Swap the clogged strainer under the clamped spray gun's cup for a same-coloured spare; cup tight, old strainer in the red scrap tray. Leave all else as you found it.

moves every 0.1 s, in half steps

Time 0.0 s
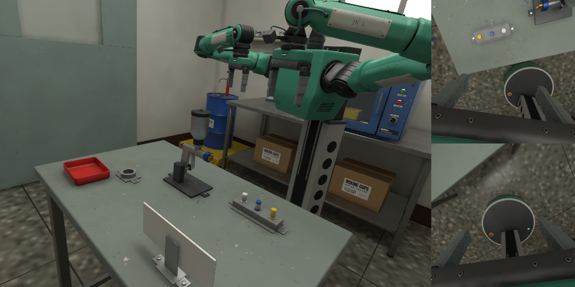C520 R524536525501600500461500592110e485494607 L548528422500600499461500592110e637486401

R502498504 L502498504
B503501504
B512504516
B524509532
B535513546
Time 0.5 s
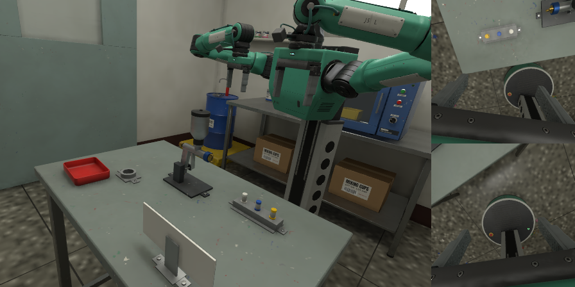C520 R522536515501600500455501589110e479494597 L552527414500600499455501589110e641486398

B543516557
B549519565
B551521569
B550520568
B547519565
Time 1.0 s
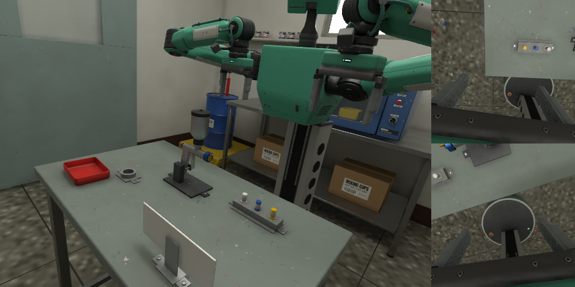C520 R518536470501600500435500576110e457494543 L570528380500600500435500576110e660486387

B541516556
B533512544
B522508529
B510504514
hold
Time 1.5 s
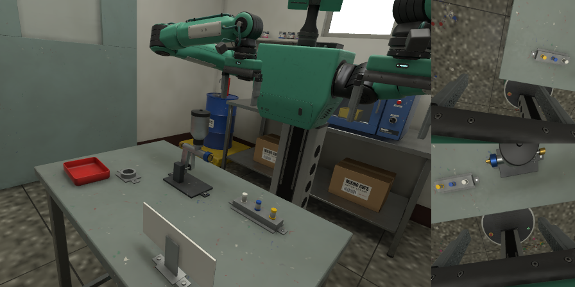C520 R520537449501600501427500568110e450494509 L582528365500600500427500568110e673486382

hold
hold
hold
hold
hold
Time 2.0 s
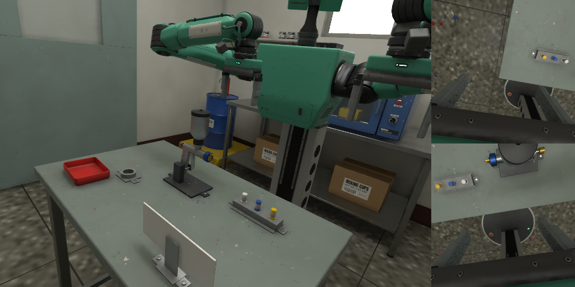C520 R520537449501600501427500568110e450494509 L582528365500600500427500568110e673486382

hold
hold
hold
hold
R489498508500500500460 L488500511500524500480
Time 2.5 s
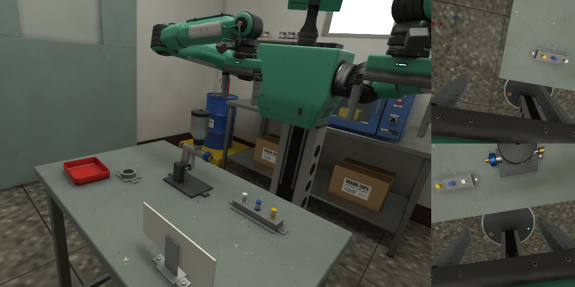C520 R519536450501600501427500568108e450494509 L582528366500600500428500569108e673486382

R474498519500500500460 L471500525500550500500
R449498535500500500460 L445500546500576500500
R427500547500500500460 L425500559498592501500e435472481
R415500553 L414502568498602501500e421466482
R413498557 L410502572500604500500e412470480
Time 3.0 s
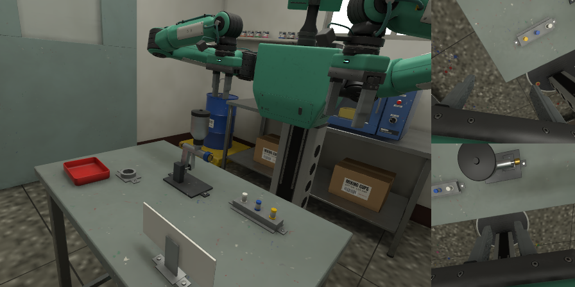C520 R503537460501600500427500569036e443497525 L565529379500600499497501600090e660481378

R411498558 L411504574500604500500e404478482
R410498556 L410504572501604502500e400484484
R410498556 L411504571501604502500e397488488
R410496556 L410504572501604502500e393490492
R410498556 L411504571500602500500e390492499
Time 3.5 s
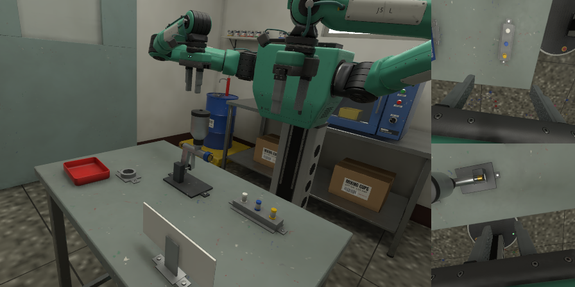C520 R479536474501600501427500568036e438501552 L541531397500600500579500561090e634476375

R410498556 L410504572500604500500e387500502
R412498555498500501500 L411504571501604502500e387506507
R412498555 L411504571501604502500e388512511
R417498552 L413504570501604502500e389514518
R426498548 L413504570501604502500e388516525
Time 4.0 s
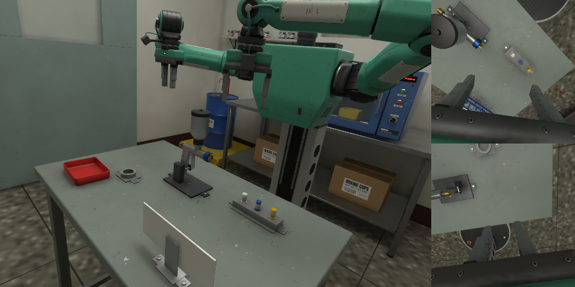C520 R456536488501600500427501568036e440505575 L517532416501600500596500471090e605477378

R445498533 L412504569501602502500e392518532
R466498521 L414504568501604502500e393520538
R485498510 L417504566501604502500e400522541
L424504560501600502500e409522543
L443502545501584502500e432522535
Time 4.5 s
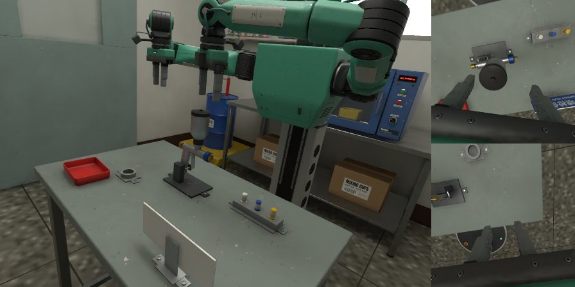C520 R448537492501600500427501568036e442506582 L494533433501600500535500406090e578482388

L466500530501564502500e456516524
L485498515501536502500
hold
hold
hold
hold
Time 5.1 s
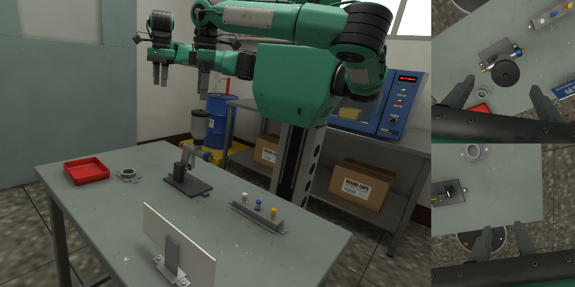C520 R449537492500600500427500568036e442506582 L491533436501600501513501401090e572483391

hold
R504496500 L506498499
hold
R506496499
hold
hold
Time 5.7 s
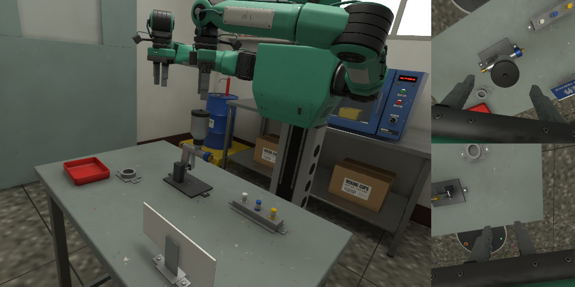C520 R449536492501600500427500569036e442505581 L491533435501600501513501401090e572483391

hold
L504510500500500500488
L504526498
L504552495
L503572494498500501500e498534492
L503574496
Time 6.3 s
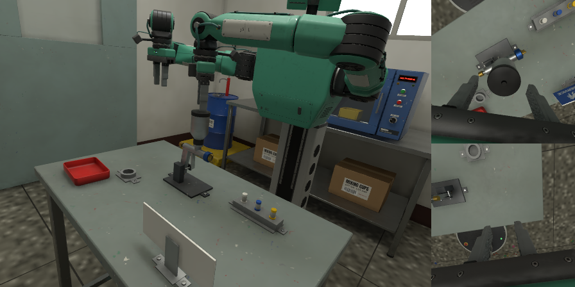C520 R449536492501600500427500569036e442506581 L491544435501600500513500401078e572489389

L502562499499500503500
L503542501
L504526498
L504512500
hold
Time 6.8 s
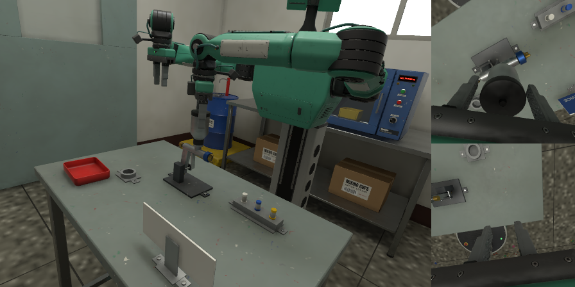C520 R449536492501600500427500569036e442506581 L491555434500600500513500401078e572494388

hold
L503496501500500500471
hold
L502498499
hold
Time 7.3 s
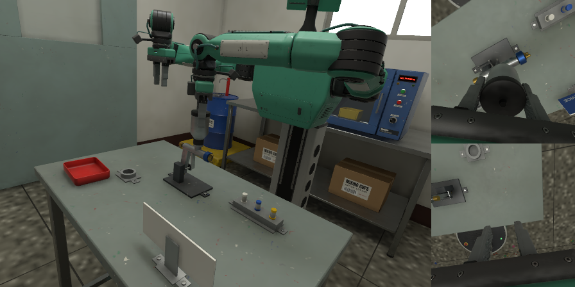C520 R449536492501600500427500569036e442506581 L491554435500600500513500401058e572494388

hold
hold
L503498501500476500500
L503498501500448500500e497490504
L503498501500418500500
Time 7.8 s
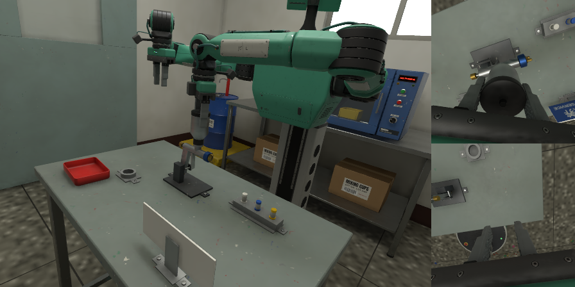C520 R449536492501600500427500569036e442506581 L491554435500600500536500407058e572493388

L503498501498400501500
L503498501497390499500e497486506
L503498501499388498500
L503498501499390498500e498484505
L503498501499390498500
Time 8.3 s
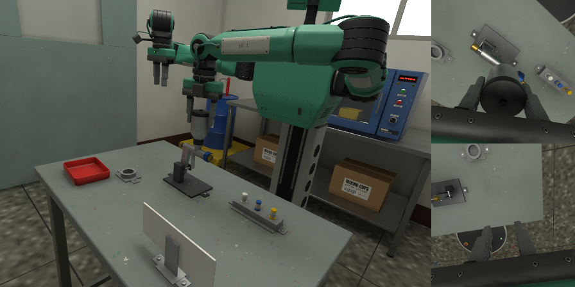C520 R449536492500600500427500569036e442506581 L491554435499600500598501479058e572490389

L503498501499390498500e496480509
R503498501 L503498501499390498500
L503498501499388498500e494480510
L503498501501390497500
L503498501501390497500e493478513
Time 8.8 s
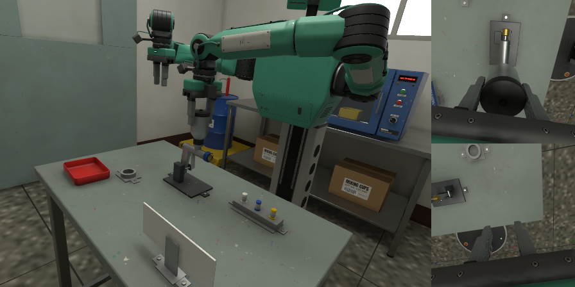C520 R449536492500600500427500569036e442505581 L491554434499600500570501571058e572484391

L503498501501390497500
L503498501501390497500
L503498501500390500500e499480510
L503498501500390500500
L503498501500390500500e498476513
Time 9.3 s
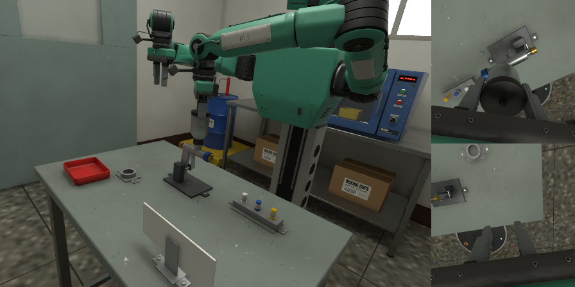C520 R449536492501600500427500569036e442506581 L491554435501600500478500597058e572478393

L503498501500390500500
L502496499500390500500e497474515
L502496499500390500500
L500496500498390501500e495470521
L502496499498390501500
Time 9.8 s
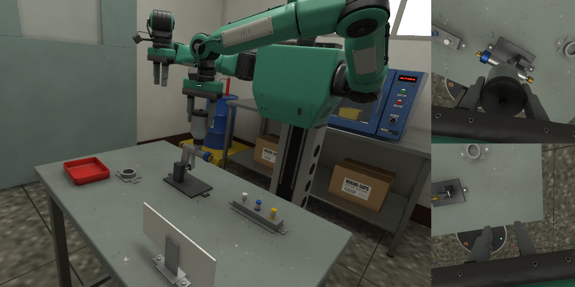C520 R449536492500600500427500569036e442506581 L491554435500600500406500534058e572470397

L502496499498392501500e495468523
L502496499500410500500
L502496499500430500500
L502496499500462500500
hold
